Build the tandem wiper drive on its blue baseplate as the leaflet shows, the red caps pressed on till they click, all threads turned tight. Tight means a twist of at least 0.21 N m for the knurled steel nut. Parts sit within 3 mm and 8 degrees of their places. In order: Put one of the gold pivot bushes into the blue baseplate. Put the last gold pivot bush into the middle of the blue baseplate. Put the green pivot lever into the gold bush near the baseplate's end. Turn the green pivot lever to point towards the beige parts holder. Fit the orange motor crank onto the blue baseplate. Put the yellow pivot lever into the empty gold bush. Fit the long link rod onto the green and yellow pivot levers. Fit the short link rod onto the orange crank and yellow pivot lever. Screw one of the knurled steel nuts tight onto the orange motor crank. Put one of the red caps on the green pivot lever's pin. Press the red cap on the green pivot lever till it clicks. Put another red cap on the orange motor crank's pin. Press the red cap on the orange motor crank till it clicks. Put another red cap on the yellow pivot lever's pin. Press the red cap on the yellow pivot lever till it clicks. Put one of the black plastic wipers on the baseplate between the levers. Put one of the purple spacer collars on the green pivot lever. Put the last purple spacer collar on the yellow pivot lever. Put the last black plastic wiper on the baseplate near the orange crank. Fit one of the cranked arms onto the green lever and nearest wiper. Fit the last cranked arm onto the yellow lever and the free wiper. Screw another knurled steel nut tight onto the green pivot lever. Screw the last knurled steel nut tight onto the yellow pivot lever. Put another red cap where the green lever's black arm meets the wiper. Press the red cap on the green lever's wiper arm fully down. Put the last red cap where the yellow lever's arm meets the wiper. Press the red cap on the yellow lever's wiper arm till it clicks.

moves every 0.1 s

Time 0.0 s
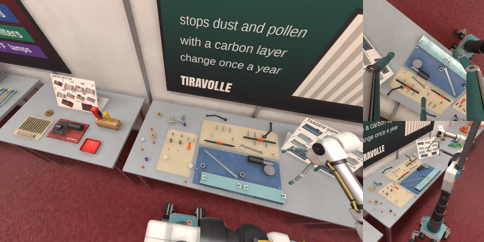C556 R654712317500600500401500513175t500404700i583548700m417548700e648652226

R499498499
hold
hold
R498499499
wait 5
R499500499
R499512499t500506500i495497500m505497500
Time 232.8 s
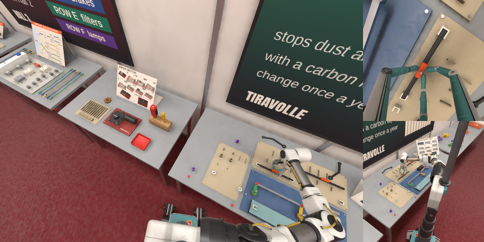C557 R670789336500600500547500588018t500478699i509506699m489506699e641691251

Ri496497500m503498501
Ri496497500m503498501
Ri495497500m504498500
Ri496497500m505497500
Ri499498499m501499499
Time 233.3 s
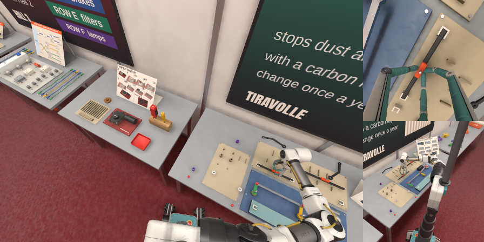C557 R670789336500600500547500588012t500478699i505504701m493504700e641691251

Rt500507498i492494495m508495496
Rt500513496i484489492m515491493
Rt500518494i479487489m519488490
Ri480487490m519489491
Ri481487490
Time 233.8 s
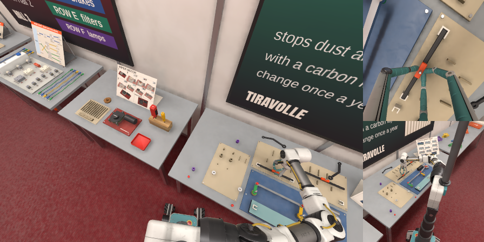C557 R670789336500600500547500588008t500480698i503503699m495503699e641691251

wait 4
R499497499
hold
hold
R499488499
R499477497
R496464488
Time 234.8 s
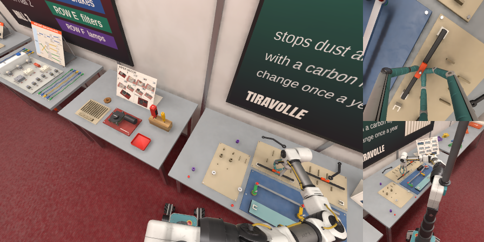C557 R670786336500600500547500588008t500480698i503503699m495503699e642690250

R492456476
R487451460
R483449448
R479451439
R476456434e502396458
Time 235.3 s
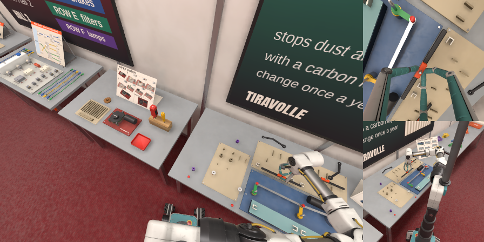C556 R665768320501600501547499588008t500480698i503503699m495503699e648664234

R475469429
R474483425
R475502423
R475517425i482486490
R477528430
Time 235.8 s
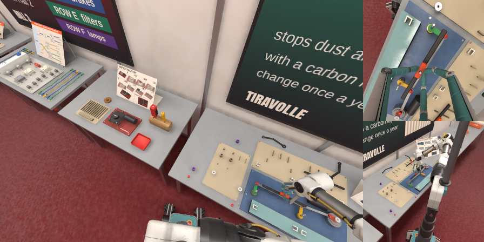C556 R656762291501600500547500589008t500480698i503503699m495503699e644627222

R479532438
R483527450
R487520464
R492511479
hold
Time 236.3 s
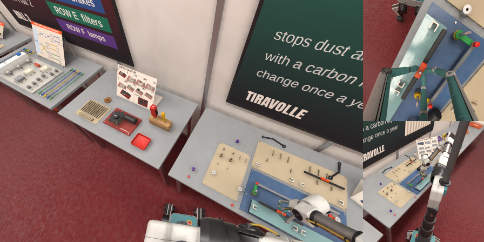C556 R649773271500600500547500588008t500480698i503503699m495503699e642623221

hold
R498499499
hold
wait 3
R499500500
hold
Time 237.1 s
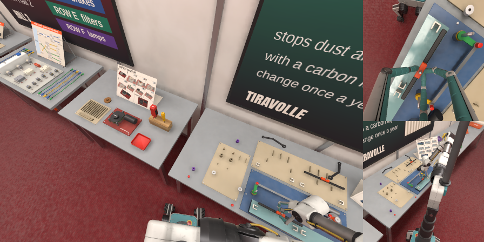C556 R649774270500600500547500588008t500480698i503503699m495503699e642623221

hold
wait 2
R498499499499501500500
R496500498498501502500
R495502498496500503500
R494503497495500504500
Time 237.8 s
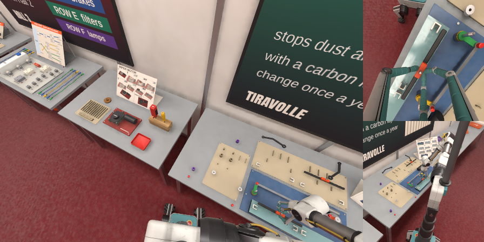C556 R648774270498600498547503588008t500480698i503503699m495503699e642624222

R494503497494500505500
R494503498494500505500
R494503498494500505500
R494503498495499504500i482485490
R494503498495500504500
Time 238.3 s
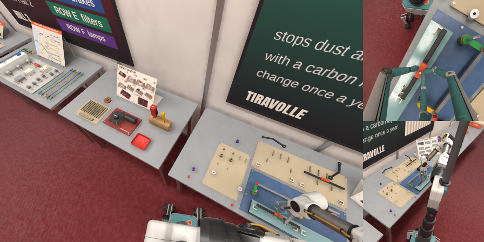C556 R646776269491599490546513588008t500480698i503503699m495503699e644628223

R494503497494500504500
R494502497494500504500
R495503498495500504500
R496504498
R497505499
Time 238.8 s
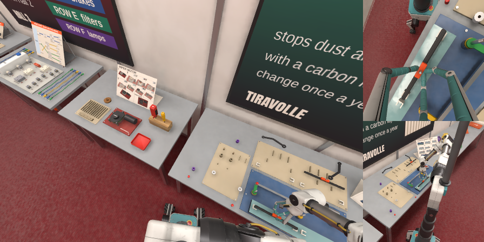C556 R644778267485597483545522586008t500480698i503503699m495503699e645633224

R499504499
R500502498
R501501498
R500501499499499498500
R498501500
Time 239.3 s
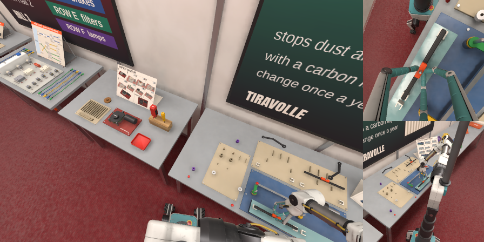C556 R644780267485597482545523586008t500480698i503503699m495503698e646634225

R498501500498500497500
R498501500
R498500501499500498500
hold
R499499501
